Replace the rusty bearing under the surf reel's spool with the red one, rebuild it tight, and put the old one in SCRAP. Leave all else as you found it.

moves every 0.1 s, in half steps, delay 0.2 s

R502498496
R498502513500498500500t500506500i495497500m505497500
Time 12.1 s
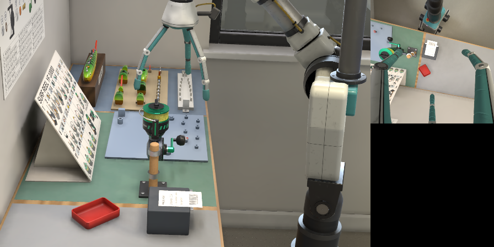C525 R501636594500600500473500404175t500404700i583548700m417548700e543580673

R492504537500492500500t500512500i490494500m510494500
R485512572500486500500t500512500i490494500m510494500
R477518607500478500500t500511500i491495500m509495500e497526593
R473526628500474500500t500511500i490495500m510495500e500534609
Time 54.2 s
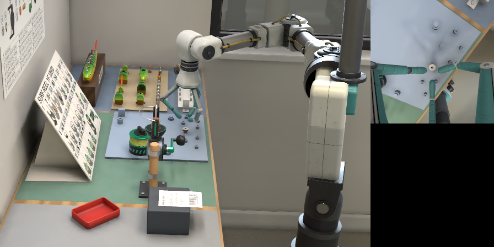C525 R511728731500600500600500501030t500479668i519511668m481511668e599649760

R501546497
R501550497
R502544496
R502532496
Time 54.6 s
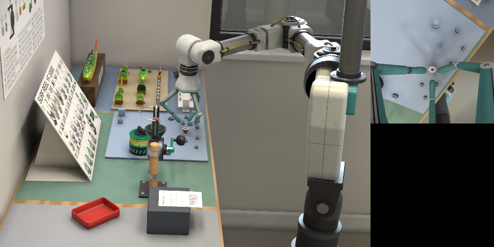C525 R511735731500600500600500501030t500479668i519511668m481511668e598651759

hold
R501508497
hold
Rt500503500i498498500m503498500
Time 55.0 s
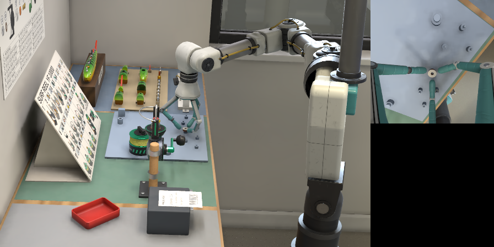C525 R511738731500600500600500501030t500479668i519511668m481511668e598652759

Rt500505500i496497500m504497500
Rt500505500i496497500m505497500
Rt500505500i495498500m505497500
Rt500505500i495498500m505498500
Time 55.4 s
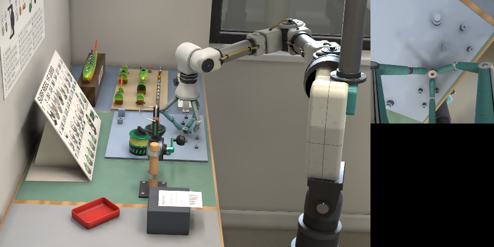C525 R511738731500600500600500501020t500484668i515508668m486508668e598652759

Rt500505500i495498500m505498500
Rt500501498i498499498m502499498
Rt500503497i495497496m505497496
hold
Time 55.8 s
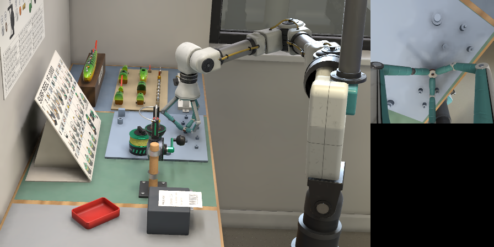C525 R511738731500600500600500501016t500487668i513508668m488507668e598652759

Rm504498498
hold
hold
hold
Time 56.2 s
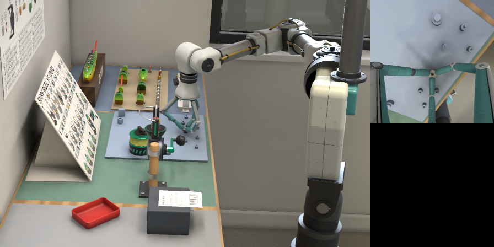C525 R511738731500600500600500501013t500488665i512507666m489506666e598652759

R502484499
R501466497
R499432491
R497400483
R492378467e482462497
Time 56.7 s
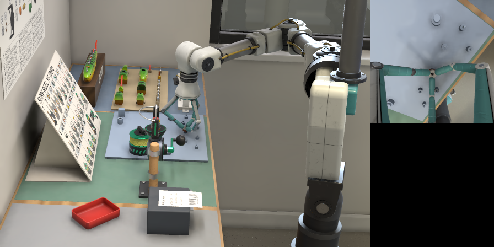C525 R511734731500600500600500501013t500488666i512507666m489506667e598651759

R487368452
R482370431i497498499
R479374417
R474382406
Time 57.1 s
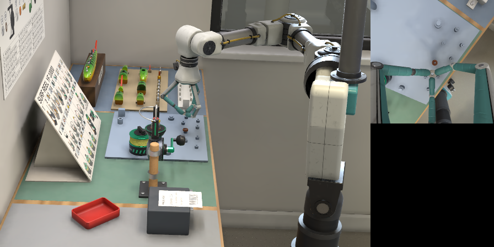C525 R509718727499600500600501501013t500488666i512507666m489506667e595645759

R472388398e423454476
R470396390e417450470
R468404384e413446463
R467412378
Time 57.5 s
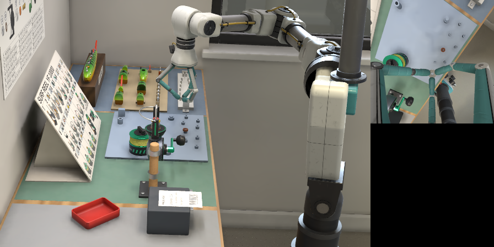C525 R505700712499600500600501501013t500488666i512506667m489506667e583639756

R466418373
R464424370
R463430368
R463438364e407456430
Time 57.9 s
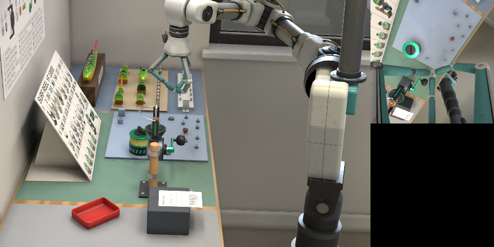C525 R499686694500600500600500501013t500488666i512506667m489506667e568630748

R462444362e409452421
R463458359e409458414
R463474364e416466413
R470500387
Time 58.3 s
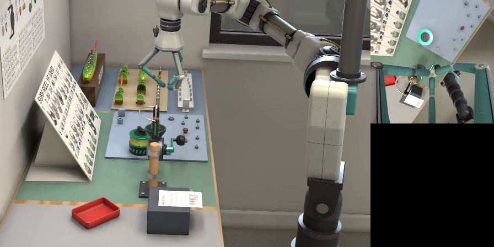C525 R493677673500600500600500502013t500488666i512506667m489506667e552623736

R479522417
R487536452
R496538477
R500528488
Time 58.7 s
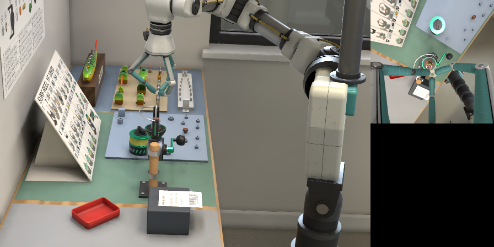C525 R488677656500600501600500501013t500488666i512506667m489506667e543621726

R501516495
hold
hold
hold
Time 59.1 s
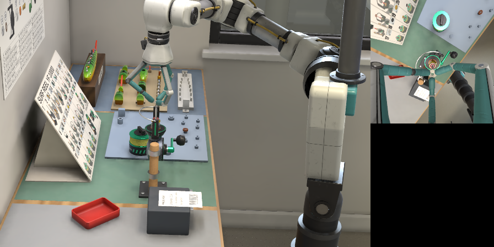C525 R487681655500600500600500502013t500488666i512506667m489506667e542623727

hold
R502500499
R502504499
R502508499
R502510499
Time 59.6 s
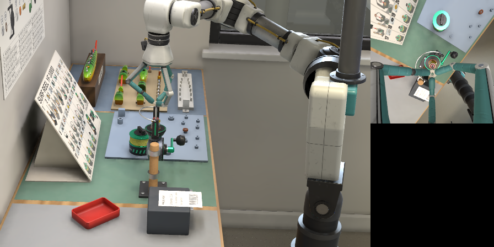C525 R487682655500600500600500501013t500488666i512506667m489506667e542624727

R501510497
R502510496
hold
hold
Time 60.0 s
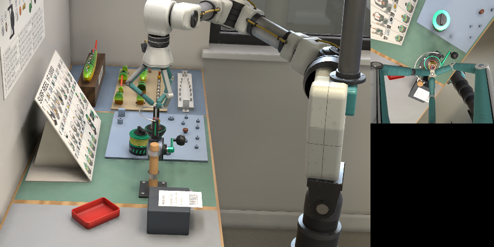C525 R487683655500600500600500501013t500488666i512507667m489506666e542625727

R501500497i496499498m503498498
hold
hold
R501512497
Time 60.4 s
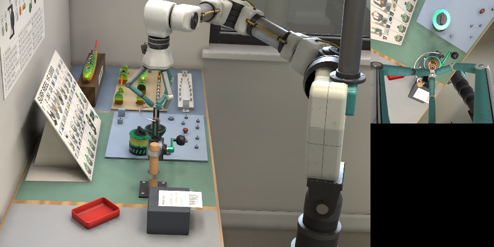C525 R487684655500600500600500501013t500488666i512507667m488506667e542625727

R501526497
R502540496
R501542497
R501538497
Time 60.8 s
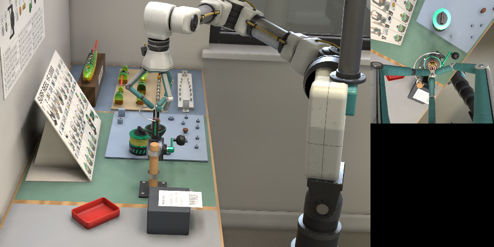C525 R487688655500600500600500501013t500488666i511507667m488506667e542627727

R502530496i498499499m503498499
R501518497t500501500i499499500m501499500
R501510497t500499500i501500500m499500500
Rt500498500i501501500m499501500
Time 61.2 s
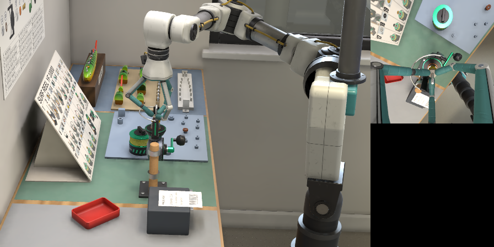C525 R487693655500600500600500501013t500488666i512507667m488506667e541630728

Rt500497500i502501500m498501500
Rt500497500i503501500m497502500
R503498498t500495500i505503500m496503500
Rt500496501i504502500
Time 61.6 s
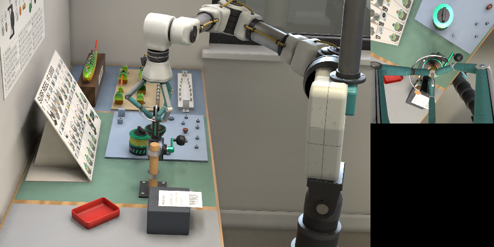C525 R487694655500600500600500501018t500485666i513508667m486507667e541630728

Rt500496501m498502500
Rt500498501
Rt500499501
hold
hold
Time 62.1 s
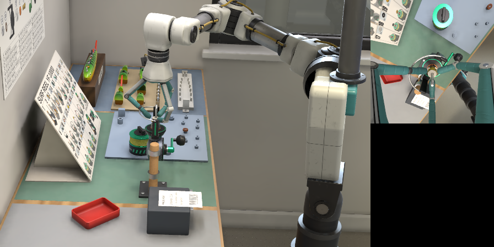C525 R488694655500600500600500501027t500480667i517510667m483510667e541630728

R501472497e503480498
R501444497
R501412497
R502398496
R502402496
R502416496
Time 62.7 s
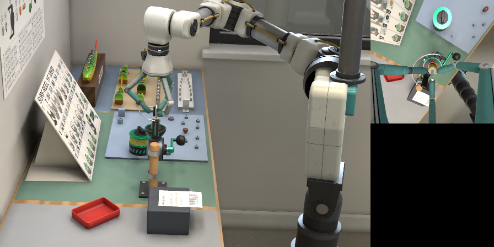C525 R487685655500600500600500501027t500480667i517510667m483510667e542624727

R502444496
hold
R501486497
hold
